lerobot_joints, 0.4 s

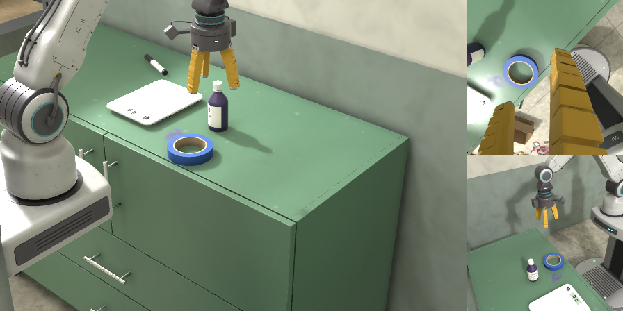R joints 6 32 94 55 28, 497 -42 224, -1 0 -100, -55 -83 1, 81. Torso joints 525. Camera -658 -1091 985, 65 55 -52, 65 -76 0
{"j1.pos": 5.6, "j2.pos": 31.6, "j3.pos": 93.6, "j4.pos": 55.4, "j5.pos": 27.8, "grip.pos": 80, "t1.pos": 525.3}

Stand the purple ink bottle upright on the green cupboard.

{"j1.pos": -1.7, "j2.pos": 44.7, "j3.pos": 70.5, "j4.pos": 64.8, "j5.pos": 52.4, "grip.pos": 75, "t1.pos": 525.3}
